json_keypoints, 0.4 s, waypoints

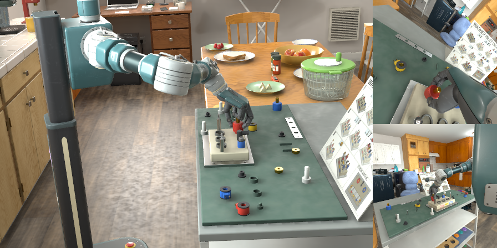R 476 -271 886, 0 2 -100, 87 -50 -1, 28, tips 16 26 124, 24 68 125, 7 69 125, -10 42 56, -22 42 51. Base. Camera -217 -1800 1548, 29 88 -36, 94 -33 -5
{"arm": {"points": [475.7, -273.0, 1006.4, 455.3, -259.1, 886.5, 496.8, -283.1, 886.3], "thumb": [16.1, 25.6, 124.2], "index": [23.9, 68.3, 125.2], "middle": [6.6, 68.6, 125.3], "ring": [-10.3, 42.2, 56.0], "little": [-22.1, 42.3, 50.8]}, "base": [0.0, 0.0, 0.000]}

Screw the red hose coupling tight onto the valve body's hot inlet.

{"arm": {"points": [475.4, -273.4, 1005.7, 472.2, -256.3, 885.8, 478.6, -288.9, 885.6], "thumb": [14.0, 44.8, 119.1], "index": [22.0, 57.6, 122.2], "middle": [6.2, 57.5, 121.2], "ring": [-10.4, 43.1, 56.0], "little": [-21.6, 41.9, 51.1]}, "base": [-0.2, 0.1, 0.000]}
